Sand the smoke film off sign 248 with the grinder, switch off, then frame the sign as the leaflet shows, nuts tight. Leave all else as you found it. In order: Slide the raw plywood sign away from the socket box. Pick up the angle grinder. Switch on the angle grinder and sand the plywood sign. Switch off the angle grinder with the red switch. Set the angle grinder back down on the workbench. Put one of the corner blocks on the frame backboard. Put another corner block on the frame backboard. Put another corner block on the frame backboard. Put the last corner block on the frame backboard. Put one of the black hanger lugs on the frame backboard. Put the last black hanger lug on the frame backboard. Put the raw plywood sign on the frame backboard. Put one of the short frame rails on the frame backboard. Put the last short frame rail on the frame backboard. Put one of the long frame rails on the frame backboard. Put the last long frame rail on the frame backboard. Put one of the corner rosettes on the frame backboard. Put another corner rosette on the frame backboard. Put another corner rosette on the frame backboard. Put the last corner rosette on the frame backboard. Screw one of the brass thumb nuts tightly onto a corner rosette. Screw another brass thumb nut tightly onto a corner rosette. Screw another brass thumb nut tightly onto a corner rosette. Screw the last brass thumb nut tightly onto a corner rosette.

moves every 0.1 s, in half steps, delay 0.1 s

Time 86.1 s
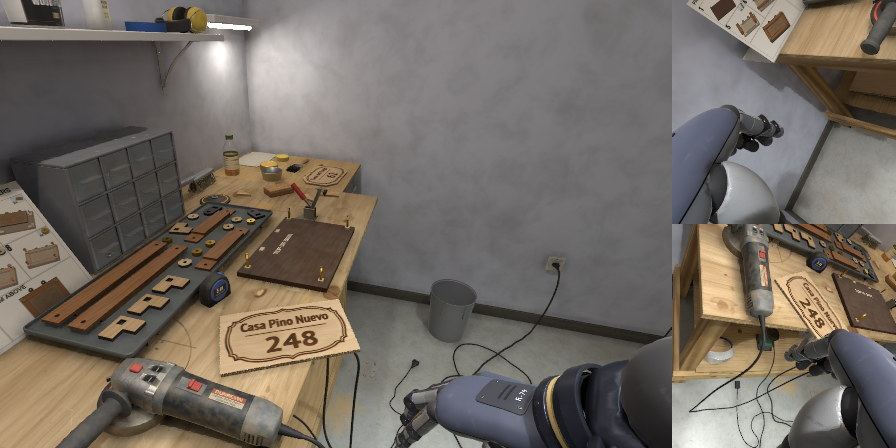C526 R531592302500600500434500575096t515488623i521606624m504606625r487607622l472604602e612575249 L414590254500600500566500424096t515512623i521394624m504394625r487393622l472396602e425603185

hold
R500498500 L500498500
R500492500e500492500 L500492500e500492500
R500482500e500482500 L500482500e500482500
R501474498e500474500 L501474498e500474500
R501468498e500468500 L501466498e500468500
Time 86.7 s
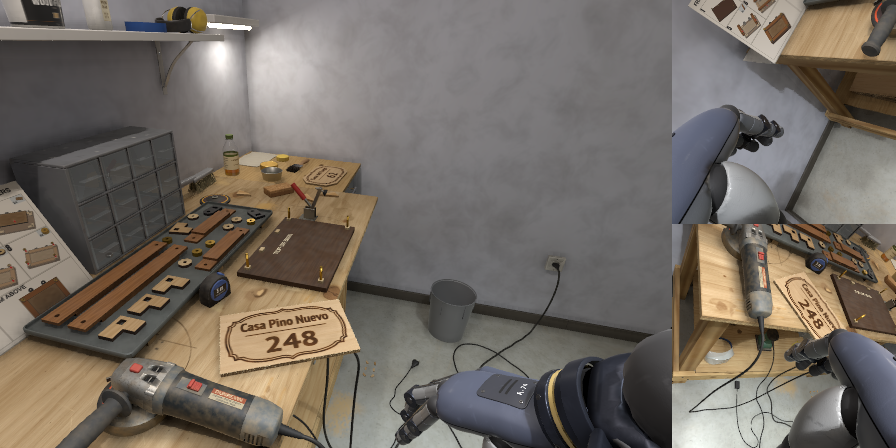C526 R531590302500600500434500575096t515488623i521606624m504606625r487607622l472604602e612573249 L414588254500600500566500424096t515512623i521394624m504394625r487393622l472396602e425601185

R500460500e500460500 L500460500e502460501
R500452500e498456499 L500454500e502454501
R500450500e496454499 L500450500e504450499
R500456500e498458499 L500454500e502456501
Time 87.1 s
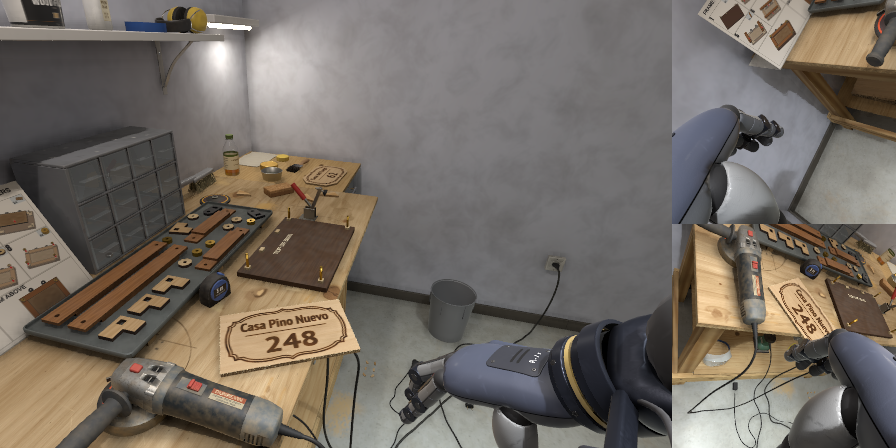C526 R531581302500600500434500575096t515488623i521606624m504606625r487607622l472604602e612565249 L414579254500600500566500424096t515512623i521394624m504394625r487393622l472396602e426593185

R501458498e500460500 L500458500e500458500
R500458500e500460500 L500460500e500460500
R498460499e500460500 L501462498e498462499
R498462499e500460500 L501462498e500462500
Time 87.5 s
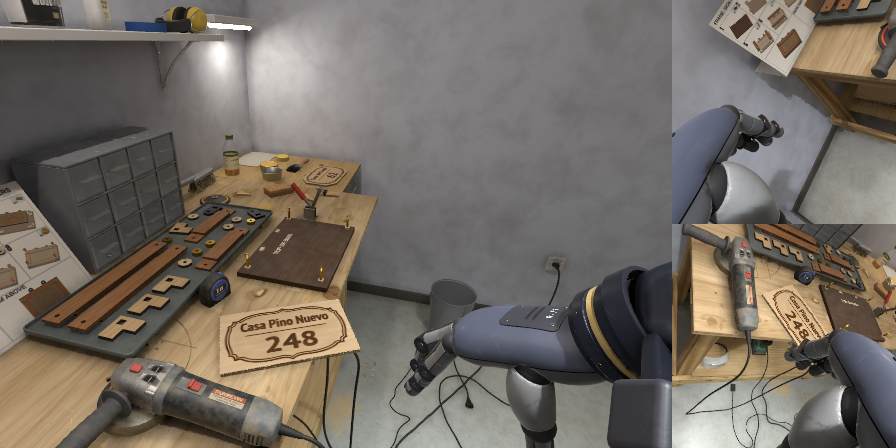C526 R531571302500600500434500575096t515488623i521606624m504606625r487607622l472604602e612555249 L414569254500600500566500424096t515512623i521394624m504394625r487393622l472396602e426583185

R500462500e502462501 L498462499e500462500
R500460500e502460501 L500458500e500460500
R500458500e500458500 L500456500e500458500
R501460498e500460500 L500460500e500460500
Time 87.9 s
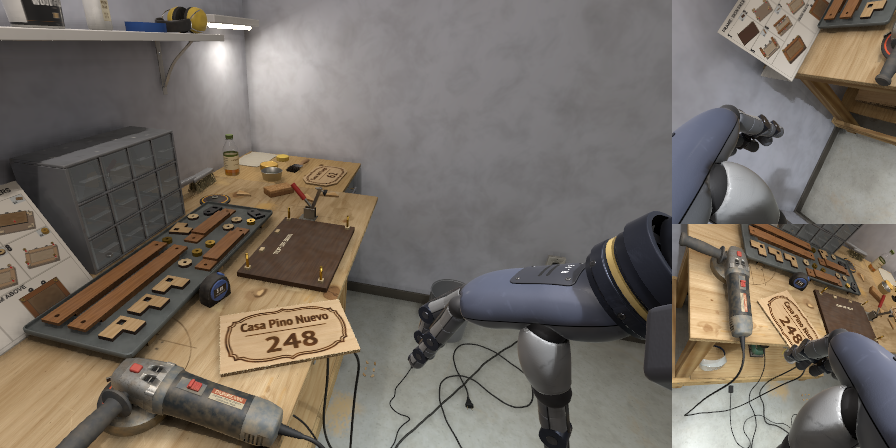C526 R531562302500600500434500575096t515488623i521606624m504606625r487607622l472604602e612546249 L414560254500600500566500424096t515512623i521394624m504394625r487393622l472396602e426574185

R501462498e500462500 L500462500e498462499
R500458500e500460500 L500460500e500460500
R500460500e500460500 L500460500e500460500
R500460500e500460500 L501460498e500460500
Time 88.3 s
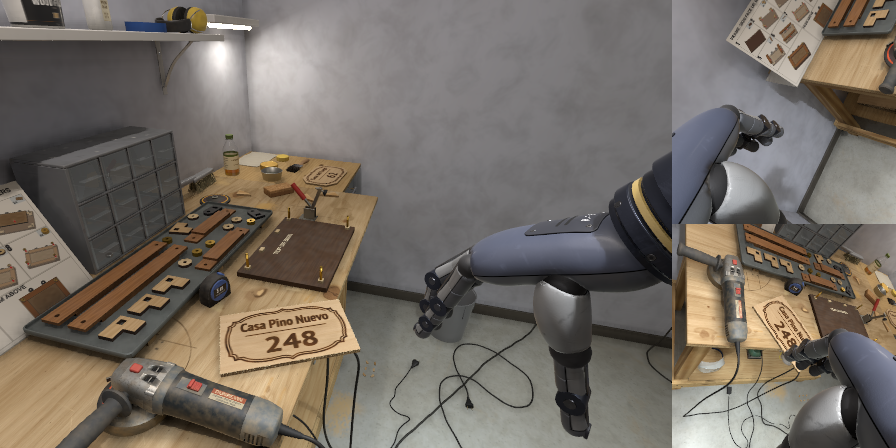C526 R531553302500600500434500575096t515488623i521606624m504606625r487607622l472604602e612537249 L414551254500600500566500424096t515512623i521394624m504394625r487393622l472396602e426565185

R500460500e500460500 L501460498e500462500
R500460500e500460500 L500460500e500460500
R501460498e500460500 L500460500e500460500
R500458500e500460500 L500458500e500460500
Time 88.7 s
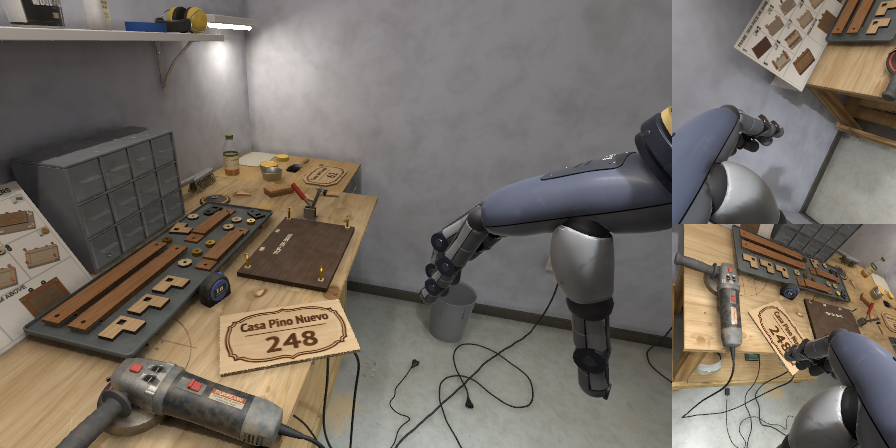C526 R531545302500600500434500575096t515488623i521606624m504606625r487607622l472604602e612528249 L414542254500600500566500424096t515512623i521394624m504394625r487393622l472396602e426556185

R500460500e500460500 L500460500e500460500
R500462500e500462500 L500462500e498462499
R501462498e500462500 L500462500e498462499
R500462500e500462500 L501462498e500462500
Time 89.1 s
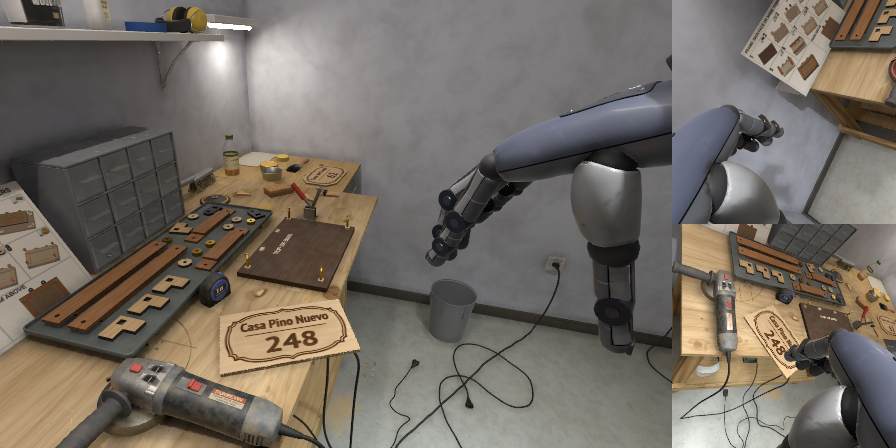C526 R531534302500600500434500575096t515488623i521606624m504606625r487607622l472604602e612517249 L414532254500600500566500424096t515512623i521394624m504394625r487393622l472396602e426545185

R500462500e500462500 L501462498e500462500
R500460500e500462500 L500460500e500462500
R501462498e500462500 L500462500e500462500
R500468500e502464501 L500468500e498468499
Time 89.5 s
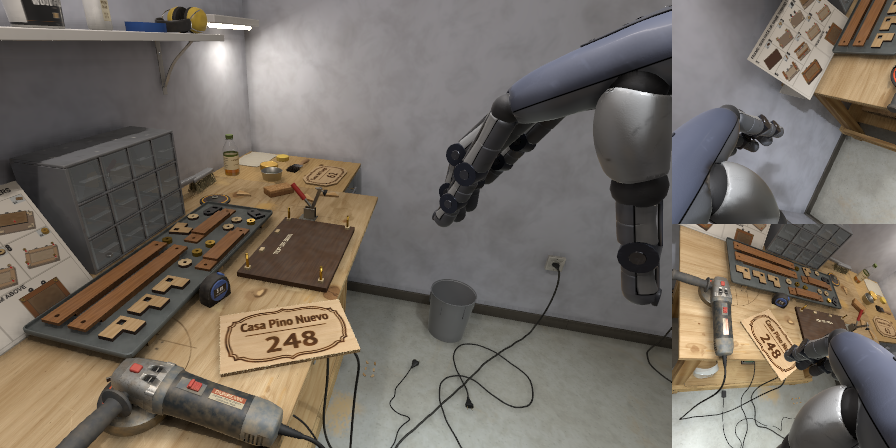C526 R531527302500600500434500575096t515488623i521606624m504606625r487607622l472604602e612511249 L414525254500600500566500424096t515512623i521394624m504394625r487393622l472396602e426538185

R498474499e506468502 L498476499e494476500
R498482499e504478501 L498482499e496484501
R500492500 L500492500e498492499
hold
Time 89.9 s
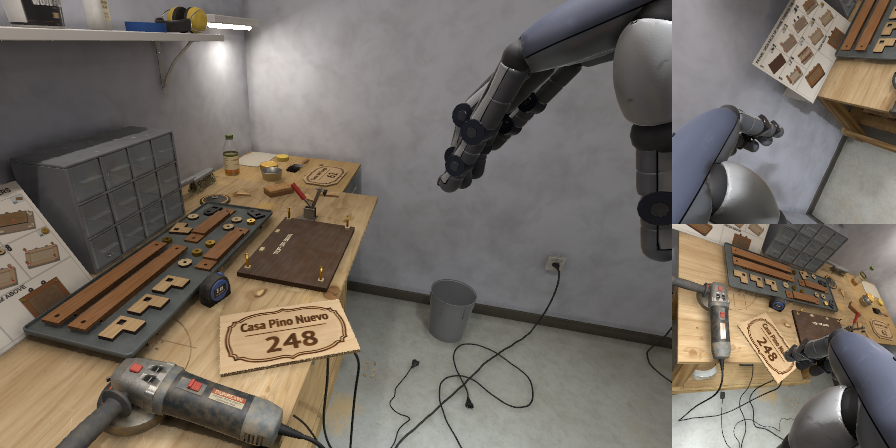C526 R531521302500600500434500575096t515488623i521606624m504606625r487607622l472604602e612504249 L414519254500600500566500424096t515512623i521394624m504394625r487393622l472396602e425533185

hold
hold
hold
B500500499
B500500494
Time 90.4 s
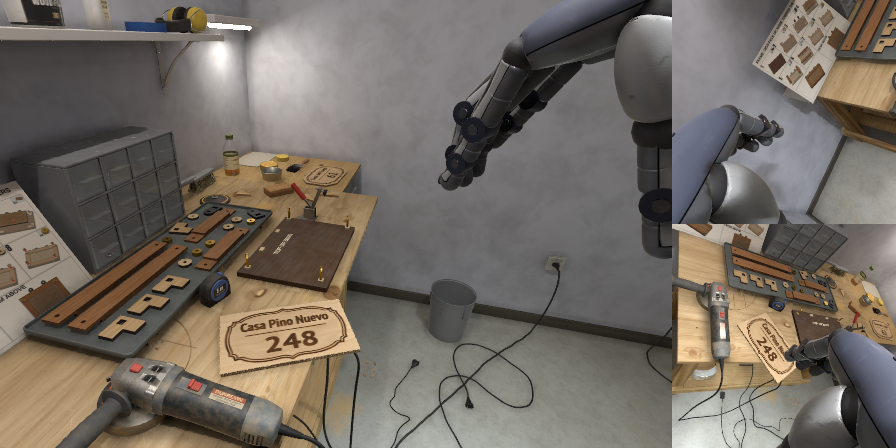C526 R531521302500600500434500575096t515488623i521606624m504606625r487607622l472604602e612504249 L414519254500600500566500424096t515512623i521394624m504394625r487393622l472396602e425532185

B500500486
B500500477
R504500499 L504498501 B500500469
B500500461
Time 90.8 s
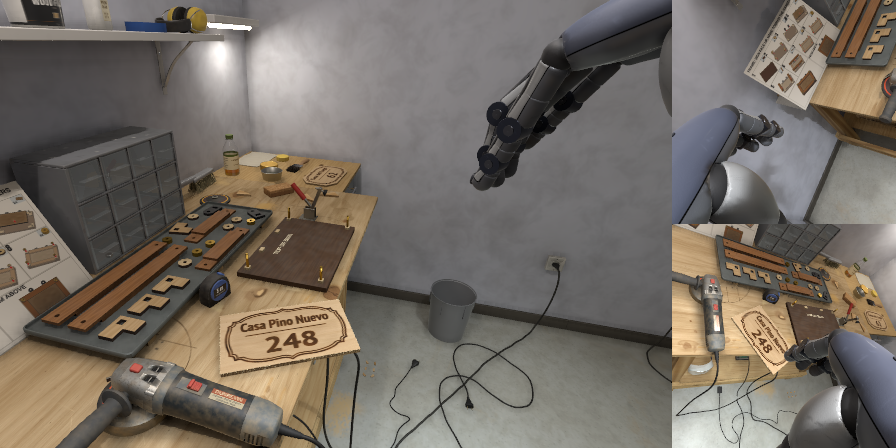C526 R538521302500600500438500579096t515488623i521606624m504606625r487607622l472604602e616504246 L419519260500600500562500421096t515512623i521394624m504394625r487393622l472396602e427532189

R504500499 L504498501 B500500454
B500500448
B500500441
B500500435
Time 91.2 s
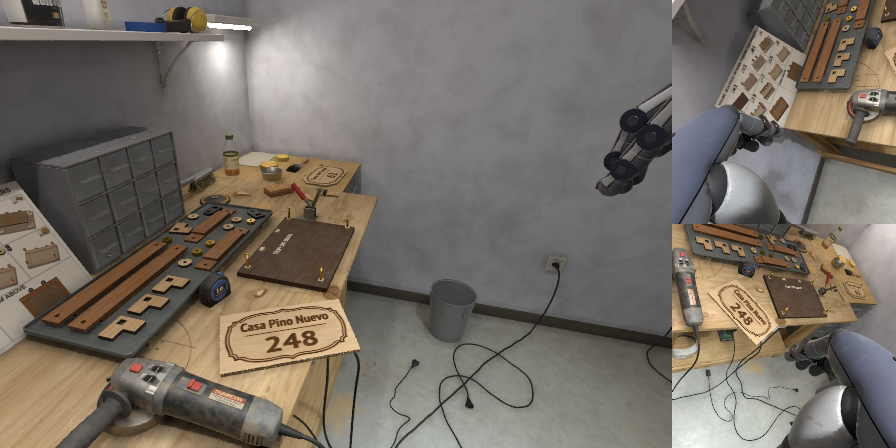C526 R561521300500600500451500587096t515488623i521606624m504606625r487607622l472604602e628504234 L437519276500600500549500413096t515512623i521394624m504394625r487393622l472396602e433532204

B500500431
R504498499 B500500427
R503498499 L503500499 B500500424
B500500422
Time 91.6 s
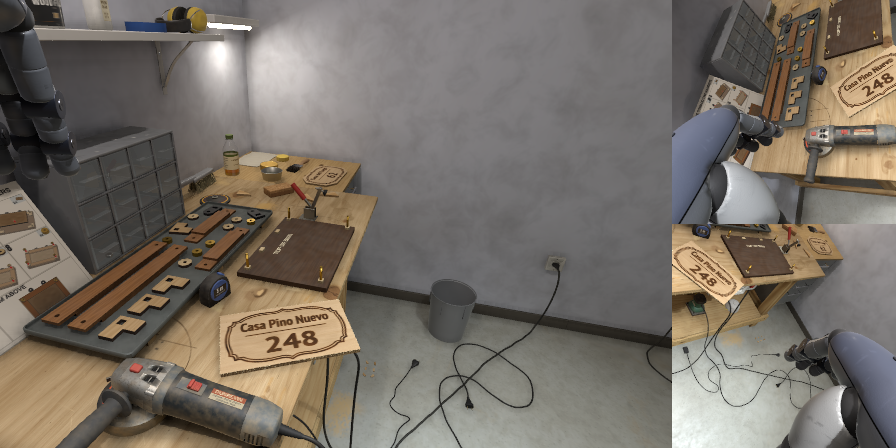C526 R593521291500600500471500596096t515488623i521606624m504606625r487607622l472604602e643504213 L466519295500600500529500404096t515512623i521394624m504394625r487393622l472396602e445532225

B500500420
L500498500 B500500419
B500500420
B500500421
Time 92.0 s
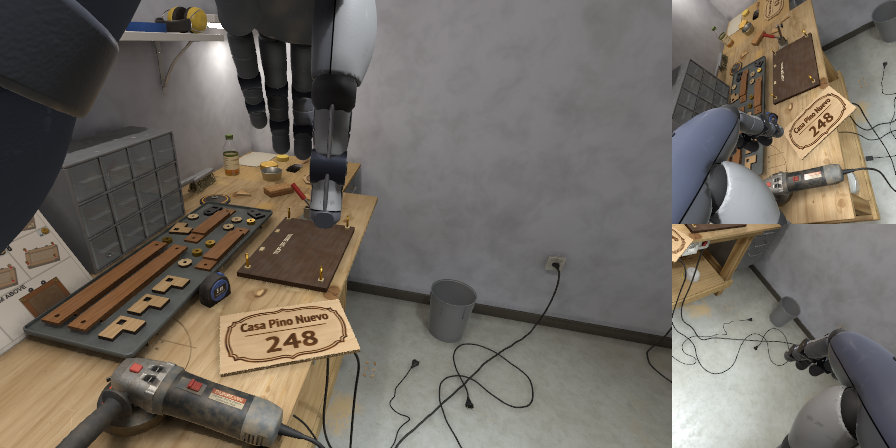C526 R624521273500600500495500600096t515488623i521606624m504606625r487607622l472604602e654504185 L503519308500600500505500400096t515512623i521394624m504394625r487393622l472396602e466532245

B500500424
B500500427
B500500431
L496500499 B500500436
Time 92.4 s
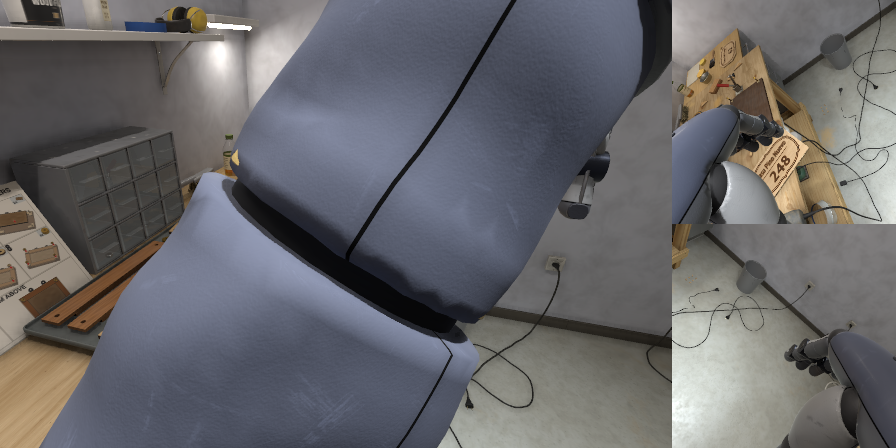C526 R650521250500600500518500598096t515488623i521606624m504606625r487607622l472604602e658504156 L540519312500600500481500402096t515512623i521394624m504394625r487393622l472396602e489532259

B500500442
B500500448
R497500501 B500500454
B500500462
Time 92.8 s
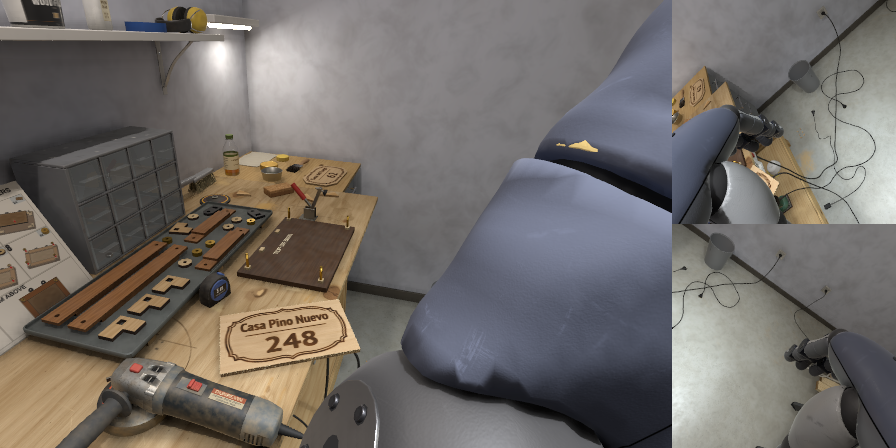C526 R665521228500600500535500594096t515488623i521606624m504606625r487607622l472604602e656504134 L567519309500600500464500407096t515512623i521394624m504394625r487393622l472396602e509532266

L497500501 B500500470
B500500478
R497498503 L495500502 B500500486
hold
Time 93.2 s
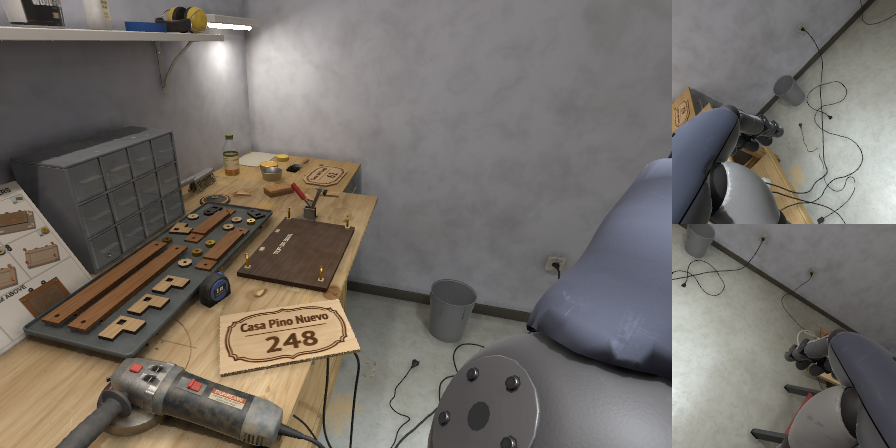C526 R670521217500600500543500590096t515488623i521606624m504606625r487607622l472604602e654504122 L580519306500600500457500410096t515512623i521394624m504394625r487393622l472396602e520532268

R497500503 B504500503
L497500501 B512500511
B520500518
B528501525
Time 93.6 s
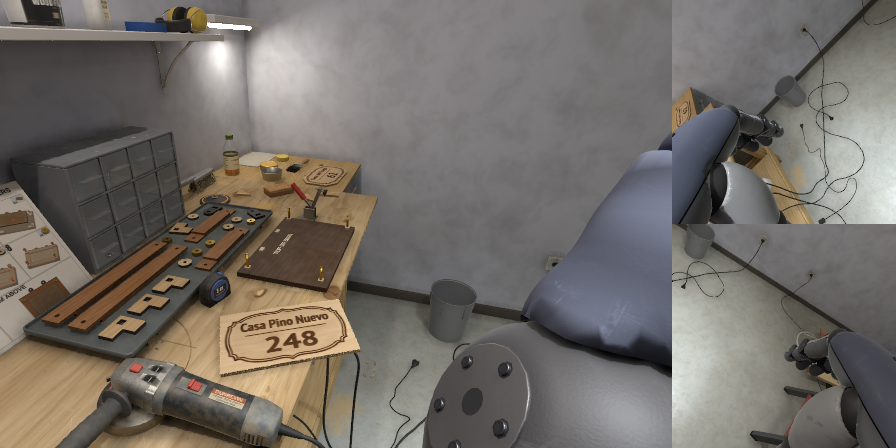C526 R670521221500600500542500591096t515488623i521606624m504606625r487607622l472604602e655504125 L578518308500600501458501409096t515512623i521394624m504394625r487393622l472396602e521532270

R502502511 L500506511 B535501531
B542501535
B549502541
B554502547
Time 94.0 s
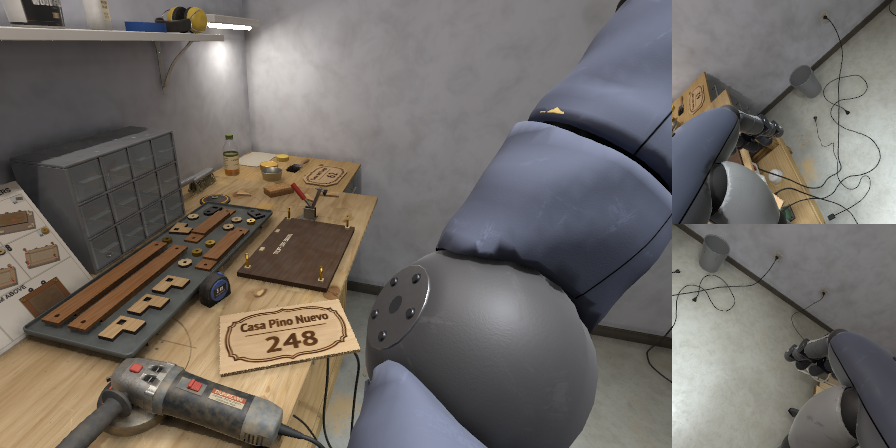C526 R670521251500600500533500595096t515488623i521606624m504606625r487607622l472604602e663504150 L569519328500600500467500406096t515512623i521394624m504394625r487393622l472396602e516532282

B559503549
R498502506 B563503552
B565503555
L495500502 B567504556
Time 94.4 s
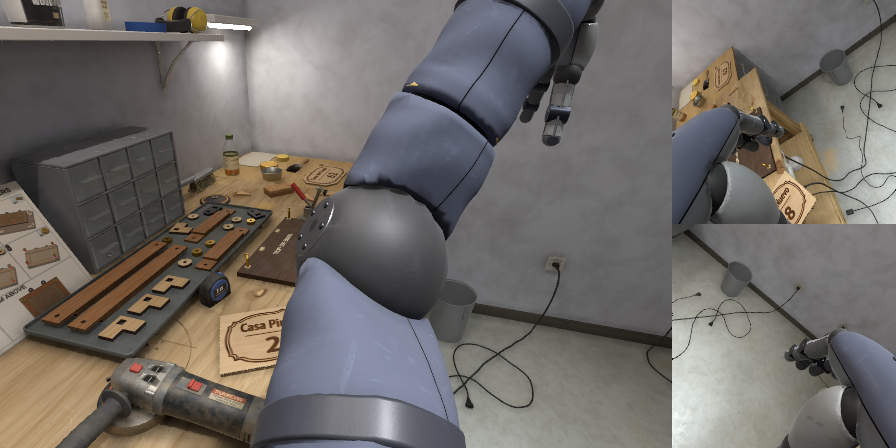C526 R663521296500600500517500598096t515488623i521606624m504606625r487607622l472604602e672504194 L551519356500600500483500402096t515512623i521394624m504394625r487393622l472396602e506532302

B568504558
R494498500 B567504556
B566504554
B564503552
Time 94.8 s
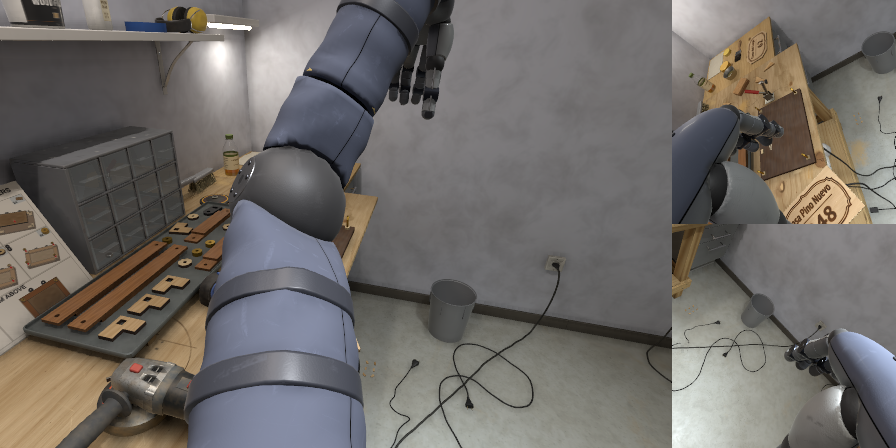C526 R646521345500600500499500600096t515488623i521606624m504606625r487607622l472604602e673504245 L525519384500600500501500400096t515512623i521394624m504394625r487393622l472396602e491532322

B561503550
B557503548
L499498496 B552503543
B545502537
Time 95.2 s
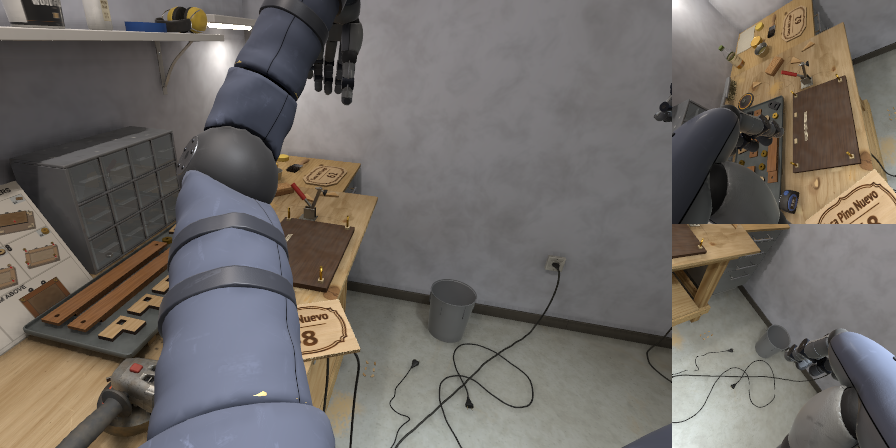C526 R624521385500600500484500599096t515488623i521606624m504606625r487607622l472604602e667504292 L499519405500600500516500401096t515512623i521394624m504394625r487393622l472396602e474532338

R502496494 B539502532
R505496491 B532501526
B524501519
L504498495 B516501513
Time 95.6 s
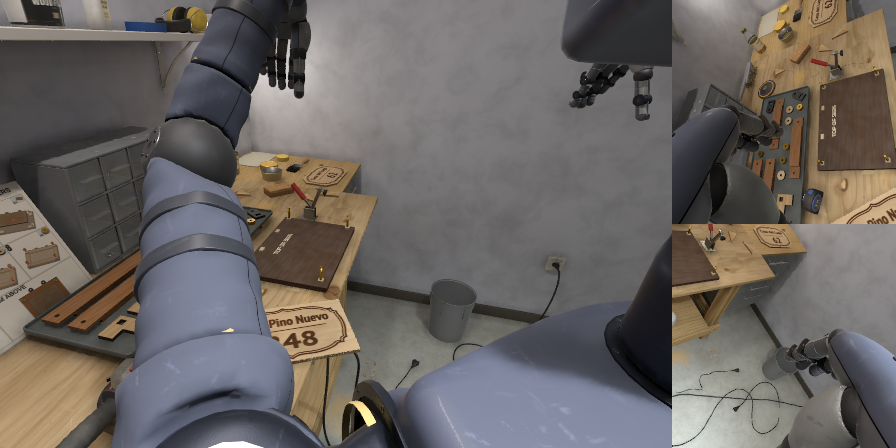C526 R608521407500600499474501597096t515488623i521606624m504606625r487607622l472604602e658504321 L482519415500600500525500403096t515512623i521394624m504394625r487393622l472396602e462532347

R505498493 L506496494 B508501507
hold
hold
hold
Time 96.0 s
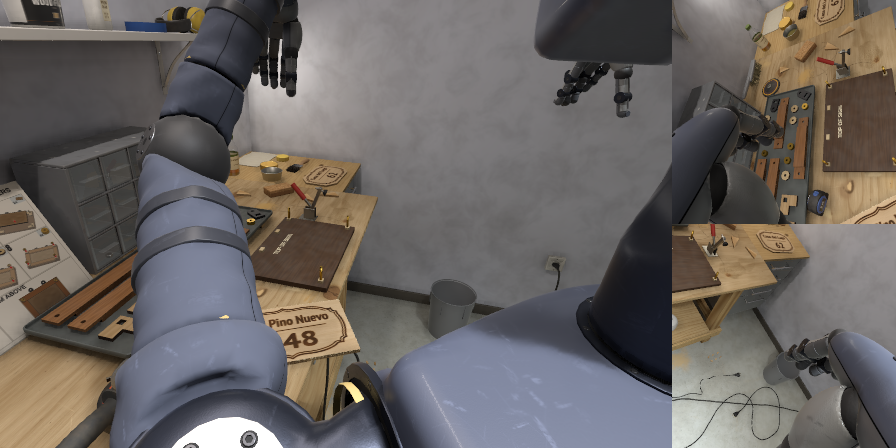C526 R606521410500600500473500596096t515488623i521606624m504606625r487607622l472604602e656504328 L479519417500600500527500404096t515512623i521394624m504394625r487393622l472396602e460532350

hold
hold
L497502503
hold
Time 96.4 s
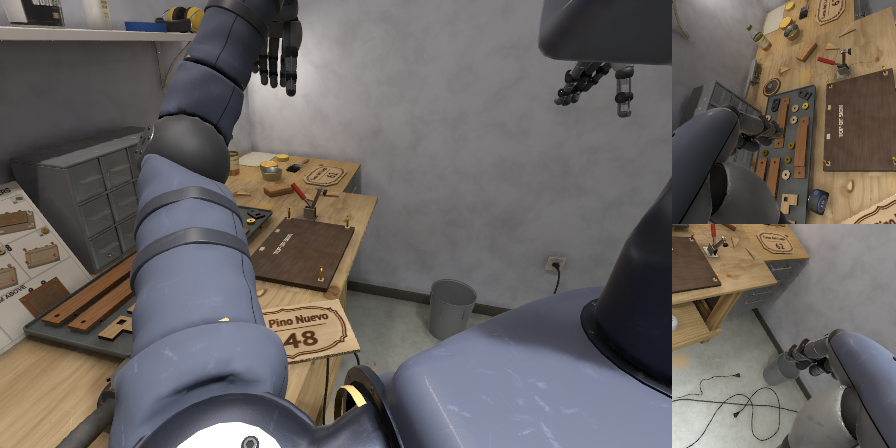C526 R605521410500600500473500596096t515488623i521606624m504606625r487607622l472604602e656504328 L479519417500600500527500404096t515512623i521394624m504394625r487393622l472396602e460532349

hold
hold
B500500500
R500500500
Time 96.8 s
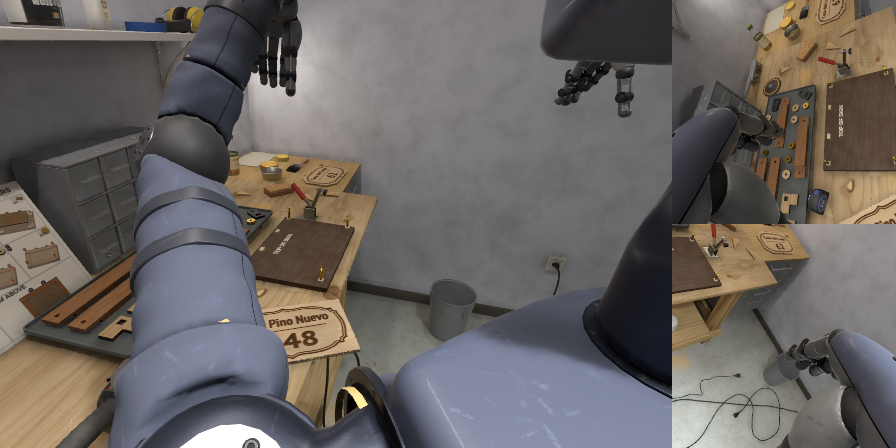C526 R606521410500600500473500596096t515488623i521606624m504606625r487607622l472604602e656504328 L479519416500600500527500404096t515512623i521394624m504394625r487393622l472396602e460532349

R504502499499502502500
R516506497499504502500
R525510496499508504500
R534514495498510506500e522526497
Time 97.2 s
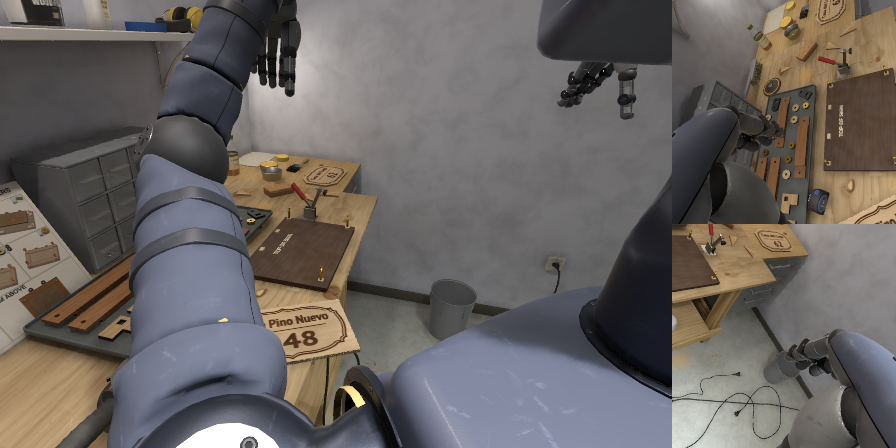C526 R608522410499600499475500597096t515488623i521606624m504606625r487607622l472604602e657505327 L479519416500600500527500404096t515512623i521394624m504394625r487393622l472396602e460532349

R540520495497512508500e529536497
R546526495495516509500e531542496
R549532492494518511500e534550495
R549540492494518511500e535558496
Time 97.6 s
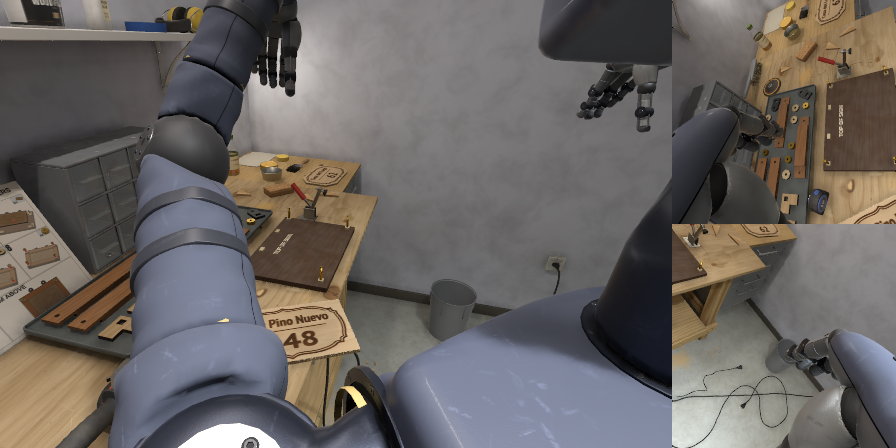C526 R617527409492600497486502599096t515488623i521606624m504606625r487607622l472604602e663513326 L479519416500600500527500404096t515512623i521394624m504394625r487393622l472396602e460532349

R549546492493518513500e536566500
R545552492491520514500e533572503
R537560496491520514500e529582508
R528566499491520514500e524592515
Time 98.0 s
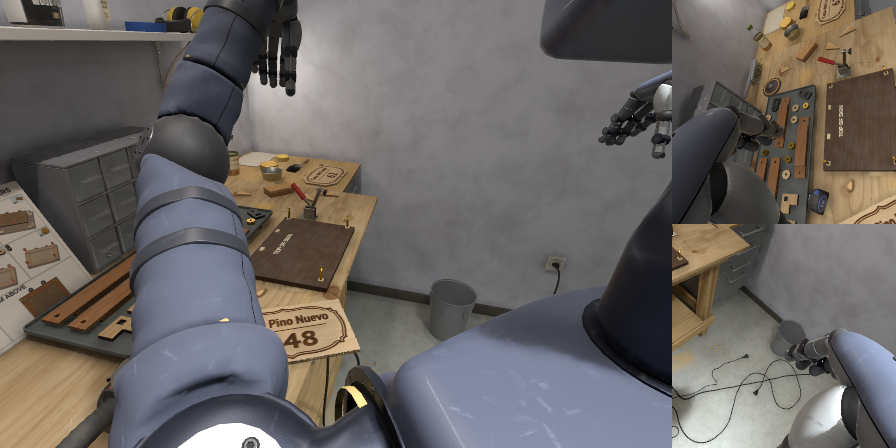C526 R627538407481598494500506600096t515488623i521606624m504606625r487607622l472604602e671528326 L479519416500600500527500404096t515512623i521394624m504394625r487393622l472396602e460532349

R516568502490520516500e515592522
R504572506490518516500
R494574511491516514500
R481580519491512514500e490598541
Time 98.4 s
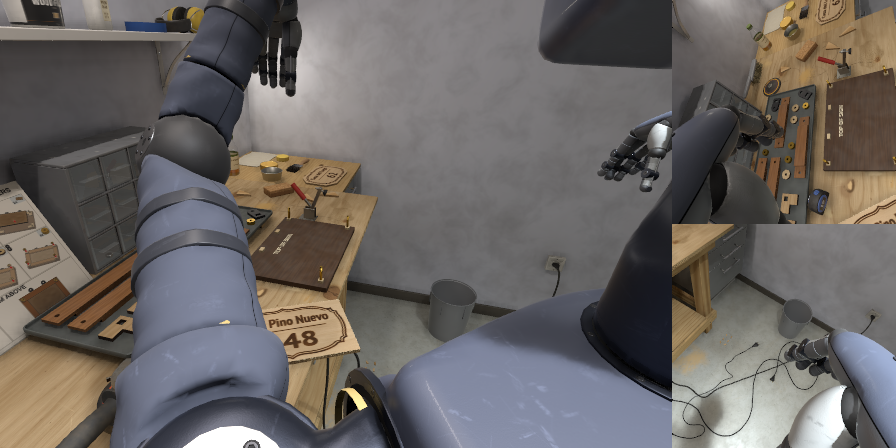C526 R629553408467594491514514598096t515488623i521606624m504606625r487607622l472604602e675549331 L479519416500600500527500404096t515512623i521394624m504394625r487393622l472396602e460532349

R466586530490510511500e474602555
R450592540491504507500e462596559
R435600545490500503500e451590561
R420606548490494499500e439586565
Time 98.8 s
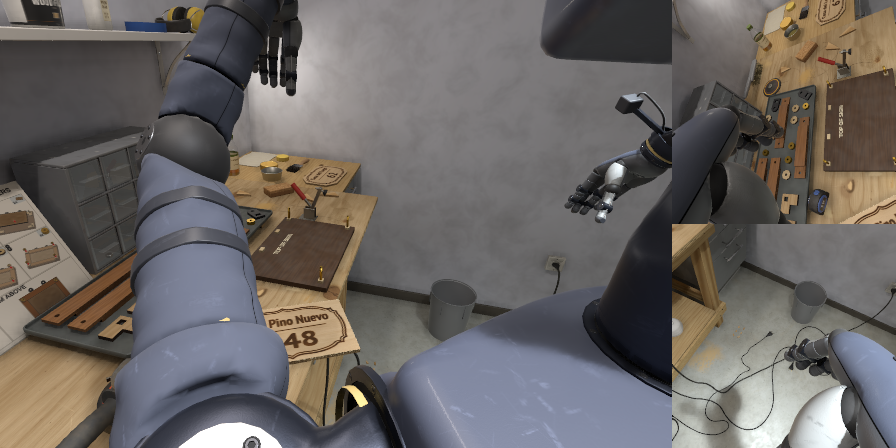C526 R620573415460590486518522596096t515488623i521606624m504606625r487607622l472604602e670571342 L479519416500600500527500404096t515512623i521394624m504394625r487393622l472396602e460532349

R402608548491488495500e431578565
R386606541493486491500e421570563
R374598532496484488500e413560561
R364586524499480485500e411548556
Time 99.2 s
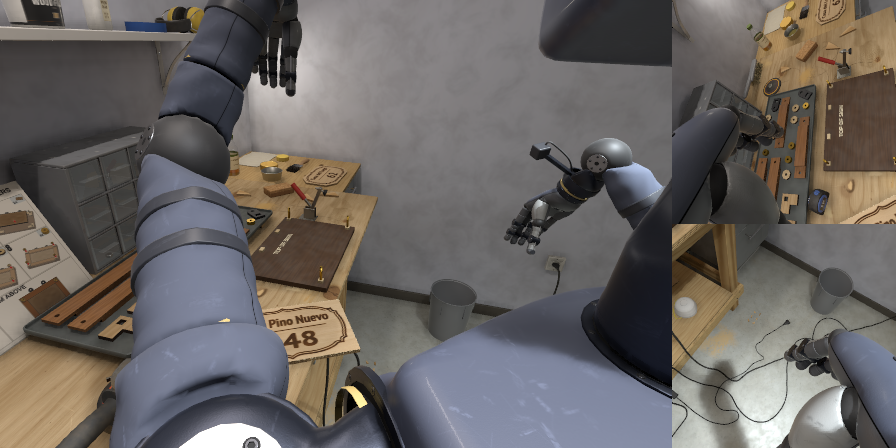C526 R598597424466591476510529595096t515488623i521606624m504606625r487607622l472604602e654589356 L479519416500600500527500404096t515512623i521394624m504394625r487393622l472396602e460532349

R357572514504480482500e406538552
R357558503509480482500e403532547
R360544495510480482500
R364530488512480483500
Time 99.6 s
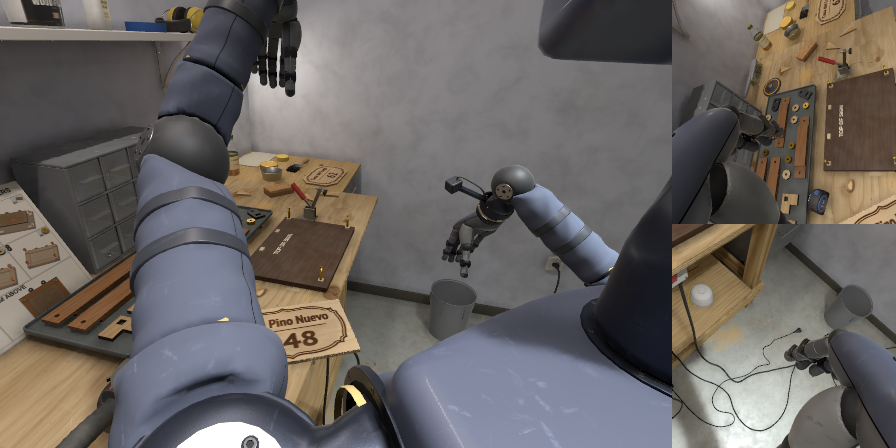C526 R567612427482595475499525597096t515488623i521606624m504606625r487607622l472604602e633598368 L479519416500600500527500404096t515512623i521394624m504394625r487393622l472396602e460532349

R373518483516480484500
R382510480518482485500
R392504477519484488500
R403498474519484490500
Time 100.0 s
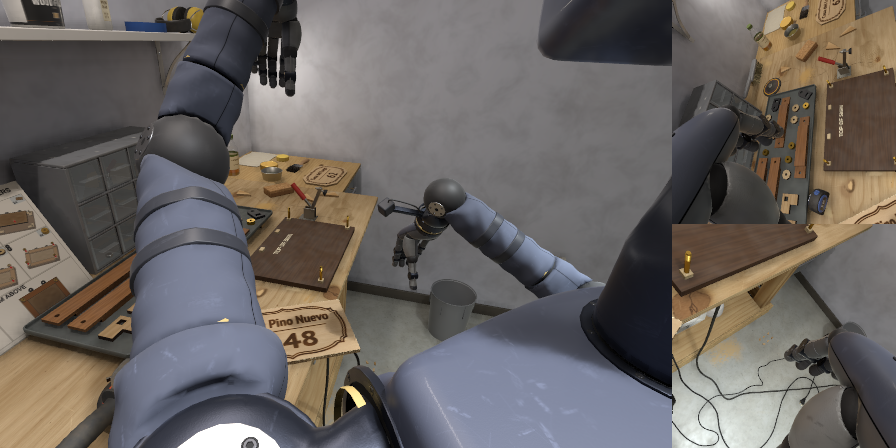C526 R539616424498599485487514598096t515488623i521606624m504606625r487607622l472604602e613599376 L479519416500600500527500404096t515512623i521394624m504394625r487393622l472396602e460532349

R416494475518486491500
R430494477515488493500e450488510
R443494480515490495500
R457494483512492496500
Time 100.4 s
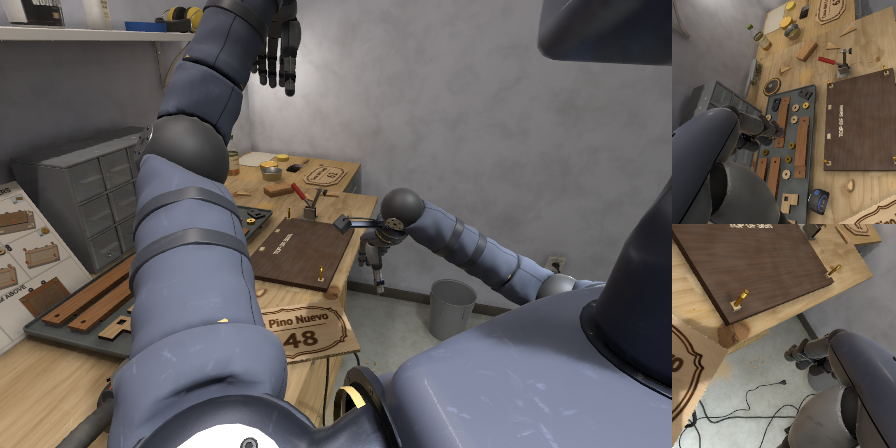C526 R522615419506600498477503597096t515488623i521606624m504606625r487607622l472604602e598598378 L479519416500600500527500404096t515512623i521394624m504394625r487393622l472396602e460532349

R470494488508494496500
R484496492505496498500
hold
hold
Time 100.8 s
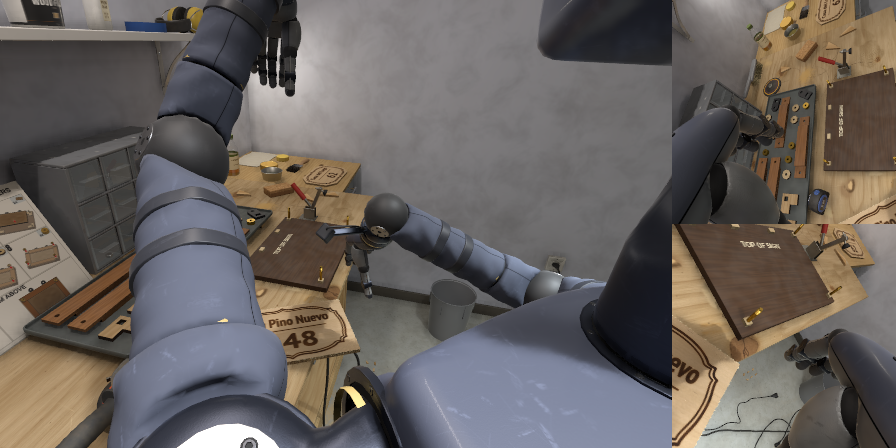C526 R516614417508600504473498596096t515488623i521606624m504606625r487607622l472604602e593597379 L479519416500600500527500404096t515512623i521394624m504394625r487393622l472396602e460532349

hold
hold
Li498500500m500512501r500507501l500501500
Li496500500m500543488r500533498l502518507
Li495500500m501558464r502561474l505549500
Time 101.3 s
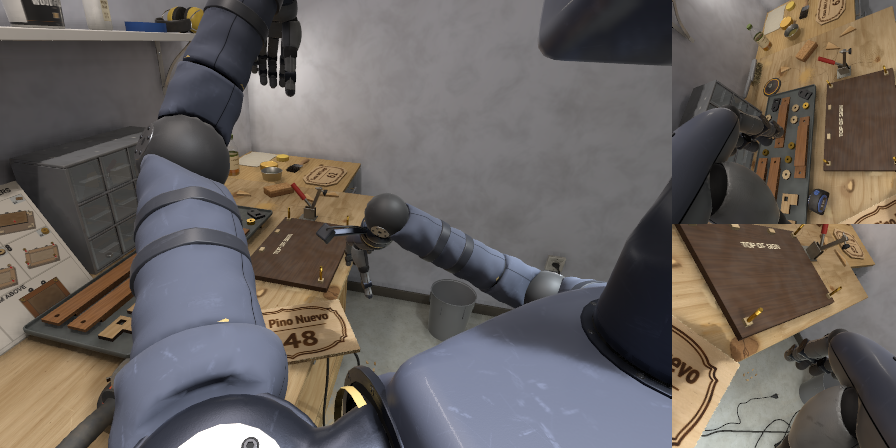C526 R516614417508600504473498596096t515488623i521606624m504606625r487607622l472604602e593597379 L479519416500600500527500404096t515512623i521394624m504396626r487395622l472396602e460532349

R500500500 Lm502544455r502555453l507562474
Li498500500m502520465r504531452l505544455
Lm501505485r502506471l503515461
Lm500502493r500501488l501500480
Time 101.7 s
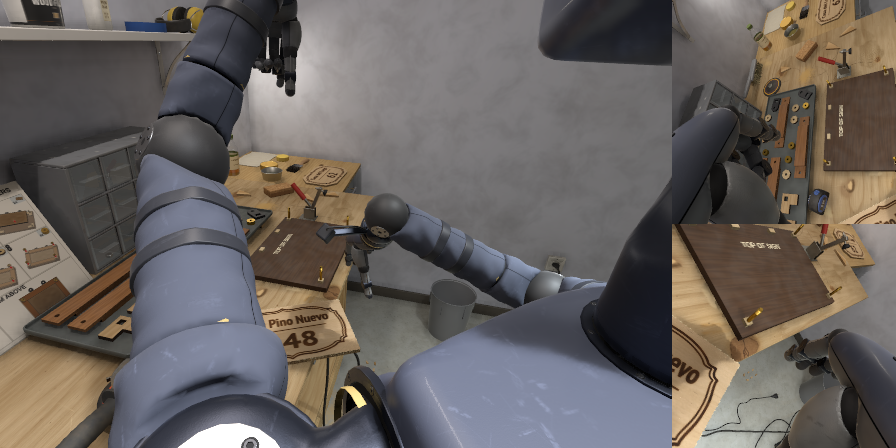C526 R516614417508600504473498596096t515488623i521606624m504606625r487607622l472604602e593597379 L479519416500600500527500404072t515512623i516396624m506455582r490459579l478461581e460532349

Lm500501495r500500495
Lr500500497l501500496
Ri498500500m500488501r500494501l500499501 Ll500500498
Ri496500500m500457488r500467498l502482507
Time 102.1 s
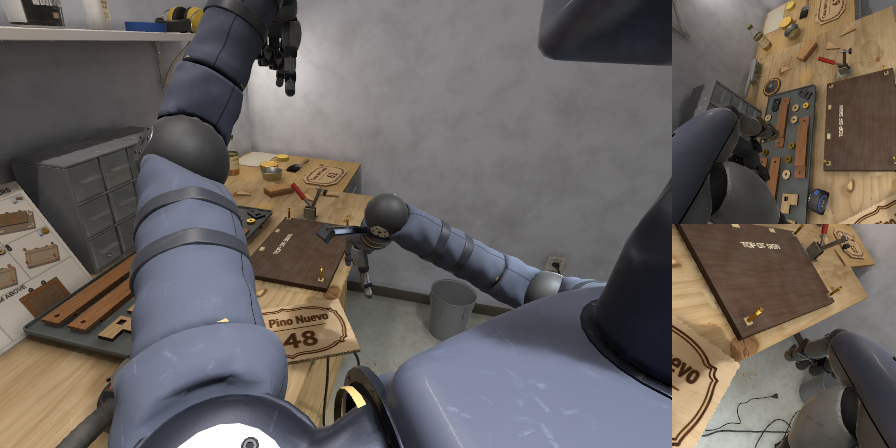C526 R516614417508600504473498596096t515488623i521606624m504606625r487607622l472604602e593597379 L479519416500600500527500404071t515512623i516395624m506457574r490460567l479461561e460532349

Ri495500500m501442464r502438474l505451500
Rm502456455r502445453l507437474
Ri498500500m502480465r503469452l505456454
Rm501495485l503484459
